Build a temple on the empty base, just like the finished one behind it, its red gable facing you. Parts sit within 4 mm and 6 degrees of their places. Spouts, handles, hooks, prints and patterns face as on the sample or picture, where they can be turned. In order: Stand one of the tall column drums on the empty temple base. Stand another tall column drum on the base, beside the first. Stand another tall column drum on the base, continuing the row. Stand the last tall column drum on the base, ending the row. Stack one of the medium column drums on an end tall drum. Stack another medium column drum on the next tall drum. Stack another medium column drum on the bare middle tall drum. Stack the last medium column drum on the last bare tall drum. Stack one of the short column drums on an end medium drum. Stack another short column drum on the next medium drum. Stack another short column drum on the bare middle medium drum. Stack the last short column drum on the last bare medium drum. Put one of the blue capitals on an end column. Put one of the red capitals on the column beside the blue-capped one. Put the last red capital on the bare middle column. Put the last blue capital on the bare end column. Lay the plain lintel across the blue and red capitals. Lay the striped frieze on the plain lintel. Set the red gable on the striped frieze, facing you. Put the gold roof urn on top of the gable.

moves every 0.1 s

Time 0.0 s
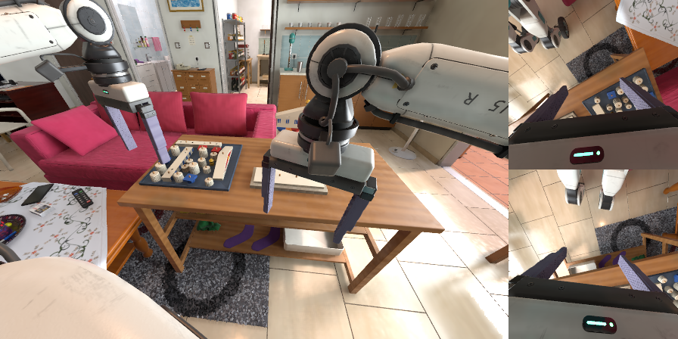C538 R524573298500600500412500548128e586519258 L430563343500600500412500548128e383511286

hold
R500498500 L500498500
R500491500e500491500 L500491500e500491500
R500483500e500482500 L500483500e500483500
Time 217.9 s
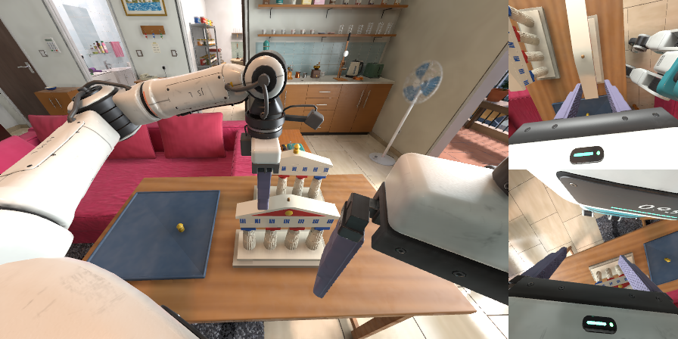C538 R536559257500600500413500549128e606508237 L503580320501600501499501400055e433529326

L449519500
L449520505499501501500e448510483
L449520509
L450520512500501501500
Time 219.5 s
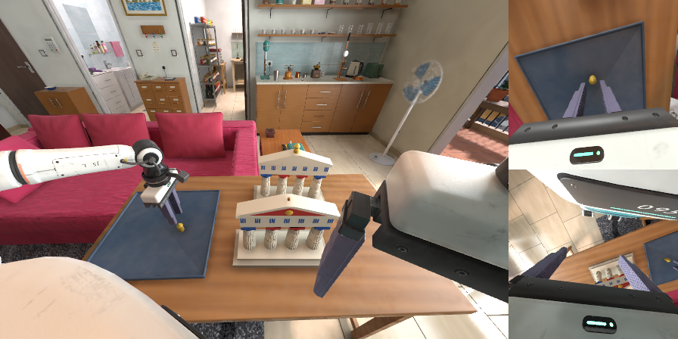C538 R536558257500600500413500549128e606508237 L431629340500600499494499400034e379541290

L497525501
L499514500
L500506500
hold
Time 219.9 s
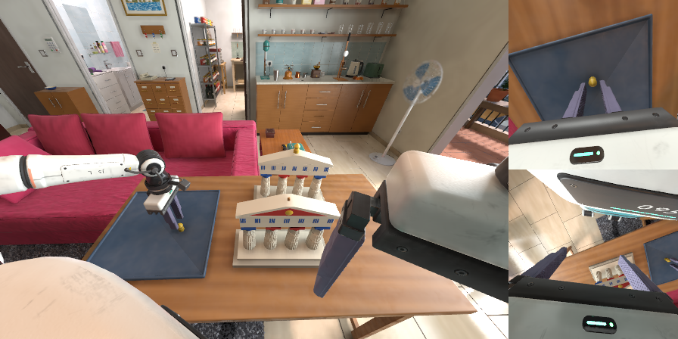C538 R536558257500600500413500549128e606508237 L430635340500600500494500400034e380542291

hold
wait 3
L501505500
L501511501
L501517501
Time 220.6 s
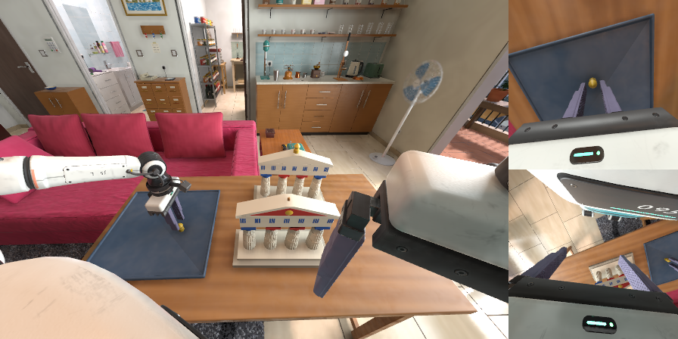C538 R536558257500600500413500549128e606508237 L431638341500600500494500400034e381543292

L500519501
L500515500
L500510500
hold
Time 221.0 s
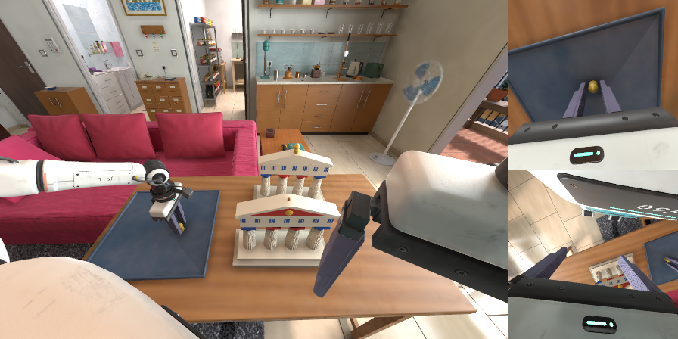C538 R536558257500600500413500549128e606508237 L431644341500600500494500400034e382544294

hold
L500500500500500500474
hold
hold
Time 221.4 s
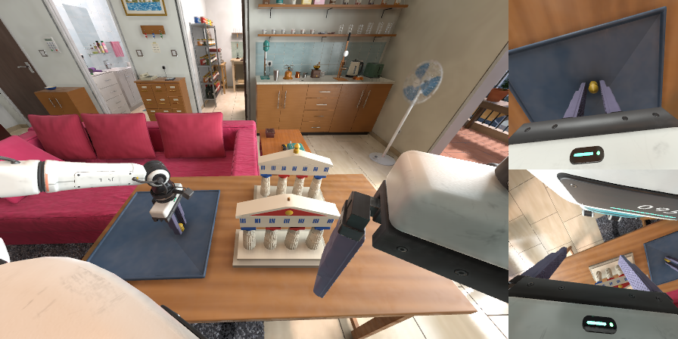C538 R536558257500600500413500549128e606508237 L431644341500600500494500400022e382544294

hold
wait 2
L500499500
L500494500
L500487500
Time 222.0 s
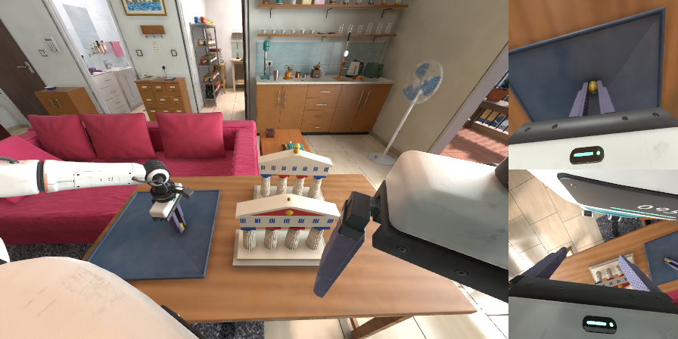C538 R536558257500600500413500549128e606508237 L431643341500600500494500400020e382544294

L501475499
L503465499
L508458499
L513455498
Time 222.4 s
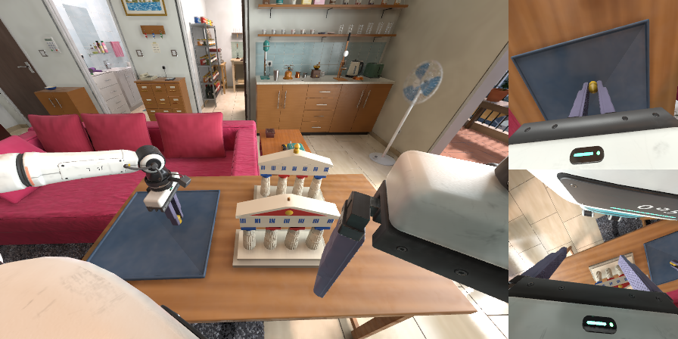C538 R536558257500600500413500549128e606508237 L433629340500600500494500400020e380541291

L519456496
L525459495
L531461495e511498516
Re501498499 L535463494e515495521
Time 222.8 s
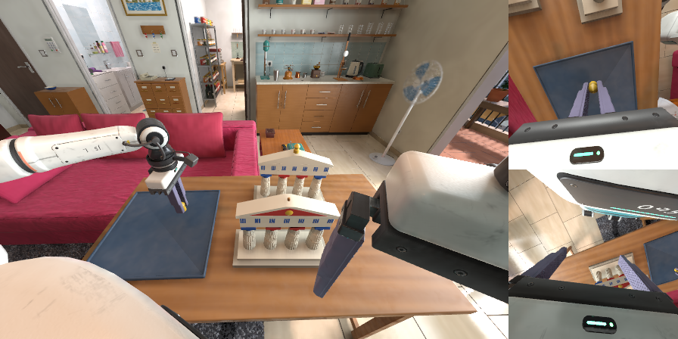C538 R536559257500600500413500549128e606508237 L443611338500600500494500400020e382541295

L539467493
L542470493500499500500
L544473492
L546475492500499500500
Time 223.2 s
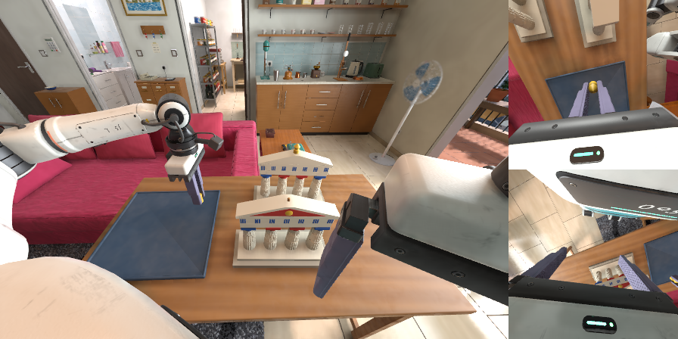C538 R536559257500600500413500549128e606508236 L461597335500600500495500400020e393539307

L548477491
L549479491500499499500
L549482491500498499500
L549484491e543489521
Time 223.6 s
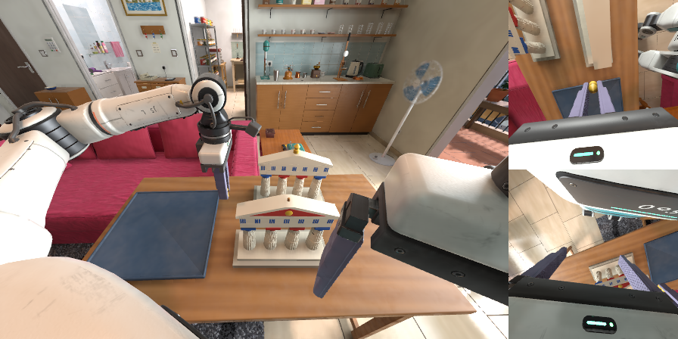C538 R536559257500600500413500549128e606507236 L483588331499600500497500400020e410536319

L550484491500499500500e546486518
L550484491500499499500e547486514
L550485491500499499500
L550485491500499499500
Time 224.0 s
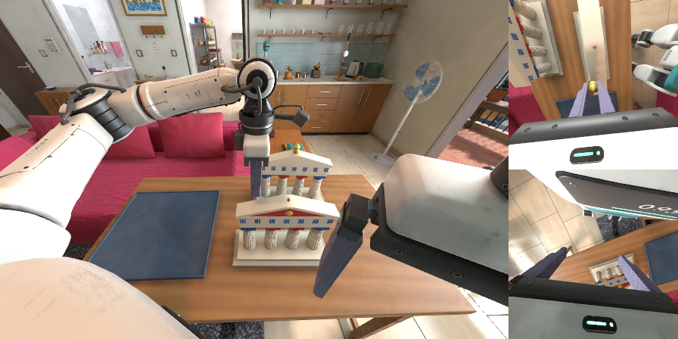C538 R536559257500600500413500549128e606508236 L505581327499600500499500400020e432530326

L546488491
L540491493
L528498495
L517504497
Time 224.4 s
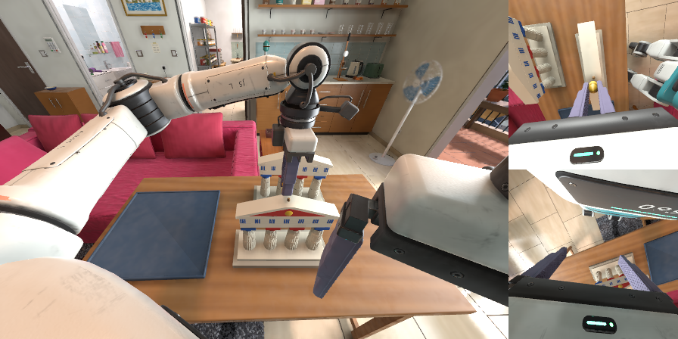C538 R536559257500600500413500549128e606508237 L522577324499600500499500400020e449527326

L507507499
L502506500
hold
hold
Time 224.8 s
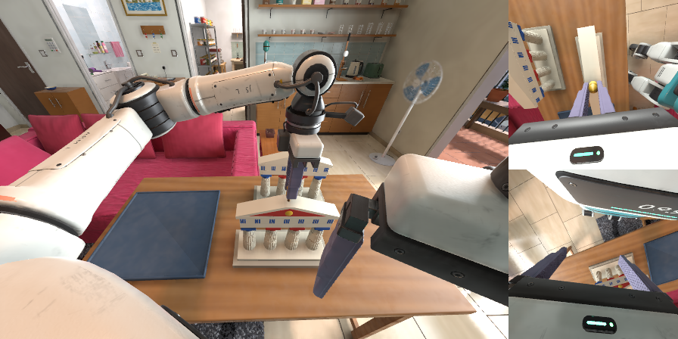C538 R536559257500600500413500549128e606508236 L524579324500600500499500400020e451528326

hold
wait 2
L499503500
L499507500
L499508500
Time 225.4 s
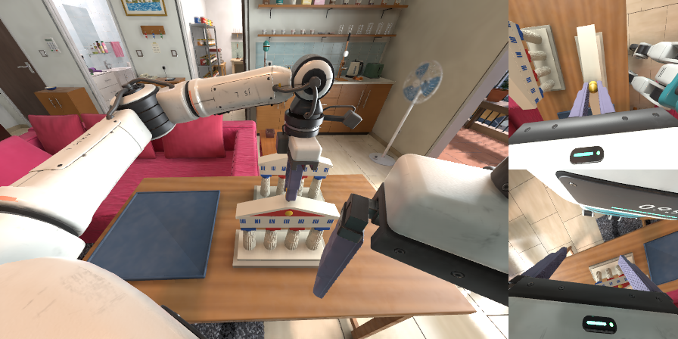C538 R536559257500600500413500549128e606508236 L524581324500600500499500400020e450528326

L499507500
L500507500
L500506500
L500503500
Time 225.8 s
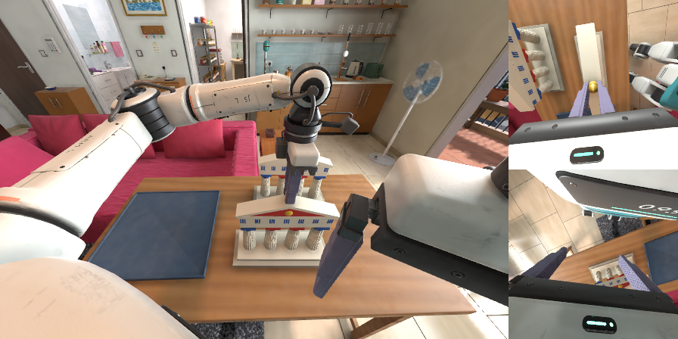C538 R536559257500600500413500549128e606508236 L524584323500600500499500400020e450530327

L500501500
hold
hold
L500500500500499500511
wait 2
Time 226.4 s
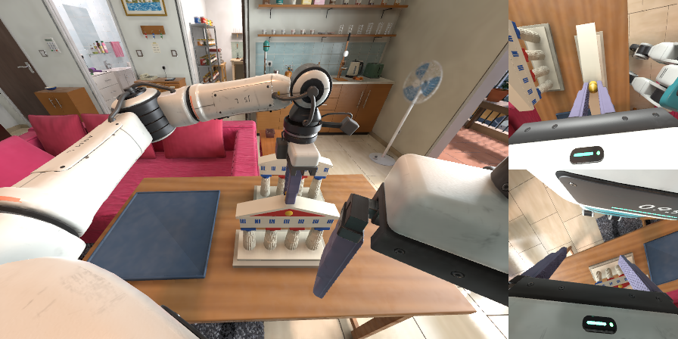C538 R536559257500600500413500549128e606508236 L524584324500600500500500400026e450530327

hold
hold
hold
L500497500
L500493500
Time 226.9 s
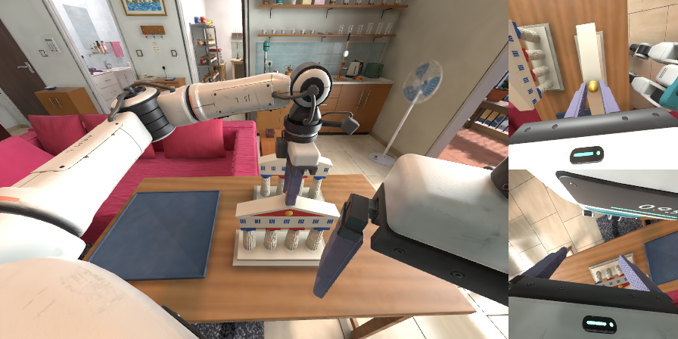C538 R536559257500600500413500549128e606508236 L524583323500600500500500400031e450530327

L500485500501501500540
L500475500501501500540e502484497
L496470496500500500540e497475495
L489471489500500500540e490473494
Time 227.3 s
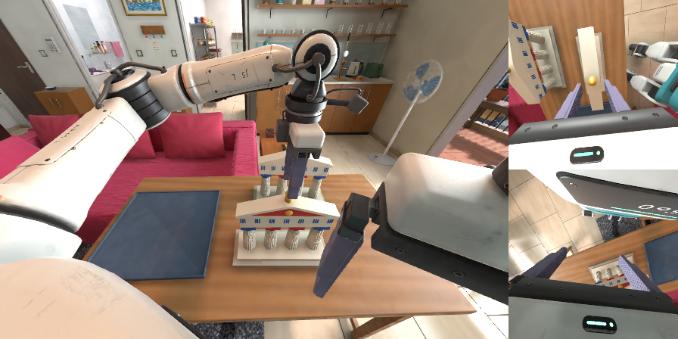C538 R536559257500600500413500549128e606508236 L522572322500600501499501400065e449523325

L480476481500500500540e481473493
L471482474499500500528e474481494
L467488469
L466493468
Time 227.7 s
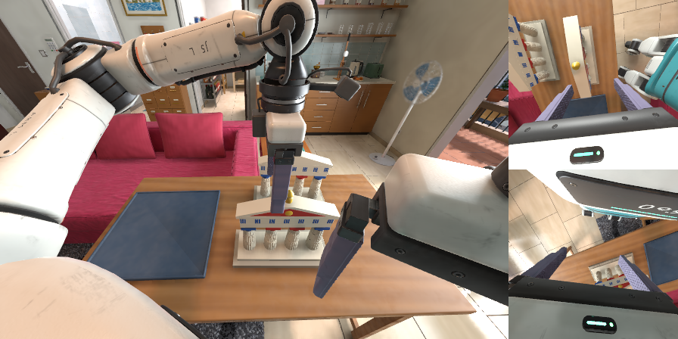C538 R536559257500600500413500549128e606508236 L510565310501600501499501400100e439515323

L469497471
L475500477
L483503484
L492505492
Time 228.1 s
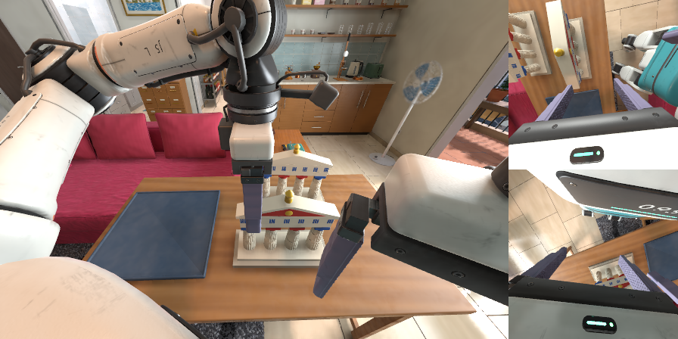C538 R536559257500600500413500549128e606508236 L500565302501600501499501400100e430515322

L498505497
hold
hold
hold
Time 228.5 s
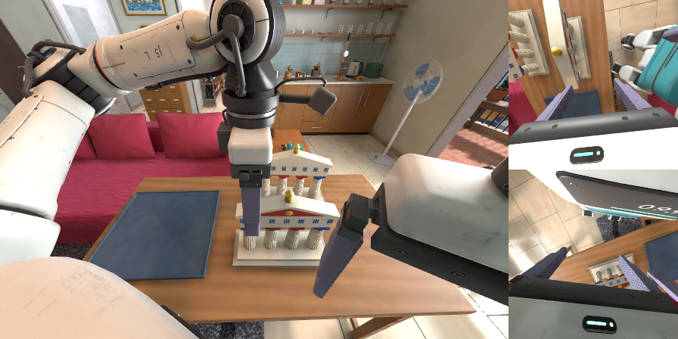C538 R536559257500600500413500549128e606508236 L500566301500600500499500400100e430516322

hold
hold
hold
hold
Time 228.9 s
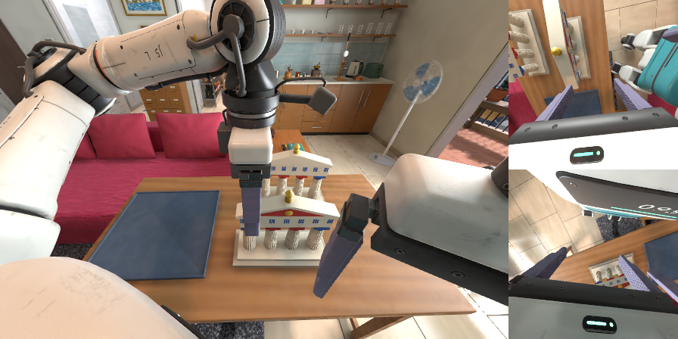C538 R536559257500600500413500549128e606508236 L500566301500600500499500400100e430516322

hold
hold
hold
hold
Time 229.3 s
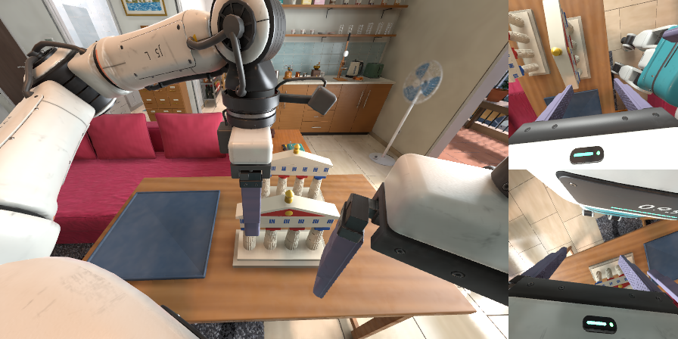C538 R536559257500600500413500549128e606508236 L500566301500600500499500400100e430516322

done
